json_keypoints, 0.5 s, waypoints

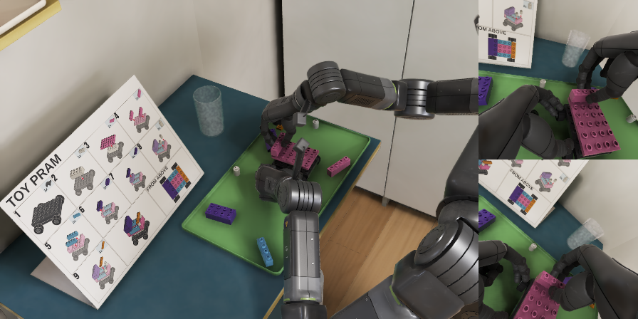R 516 -48 86, 1 1 -100, 99 15 2, 10, tips 15 34 124, 24 59 125, 7 59 125, -10 43 56, -22 42 51. L 473 -1 40, 10 -76 -64, -97 -21 11, 49, tips 16 -14 125, 24 -79 126, 6 -76 125, -10 -40 66, -21 -39 59. Base. Camera -26 767 1034, 44 -54 -71, -82 -57 -8
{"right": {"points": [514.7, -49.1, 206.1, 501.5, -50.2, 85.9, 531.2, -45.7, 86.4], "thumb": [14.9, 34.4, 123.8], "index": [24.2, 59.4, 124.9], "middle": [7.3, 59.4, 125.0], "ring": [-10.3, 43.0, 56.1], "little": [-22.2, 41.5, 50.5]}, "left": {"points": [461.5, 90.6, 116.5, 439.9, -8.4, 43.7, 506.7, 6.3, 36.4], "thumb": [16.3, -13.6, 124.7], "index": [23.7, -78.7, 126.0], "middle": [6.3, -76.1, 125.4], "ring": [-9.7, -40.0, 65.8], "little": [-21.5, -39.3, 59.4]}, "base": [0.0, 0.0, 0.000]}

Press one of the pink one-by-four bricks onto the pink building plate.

{"right": {"points": [514.8, -49.3, 204.8, 506.5, -49.7, 84.7, 526.2, -46.7, 85.0], "thumb": [16.9, 50.9, 118.3], "index": [21.7, 50.1, 121.8], "middle": [5.7, 50.0, 121.6], "ring": [-10.4, 43.2, 56.1], "little": [-21.7, 41.5, 50.9]}, "left": {"points": [461.0, 89.6, 113.5, 441.6, -8.5, 39.8, 504.1, 5.4, 33.1], "thumb": [10.2, -17.0, 123.8], "index": [23.8, -75.2, 124.9], "middle": [6.3, -76.5, 125.4], "ring": [-9.8, -40.2, 65.5], "little": [-21.2, -39.5, 59.2]}, "base": [0.0, -0.1, 0.000]}
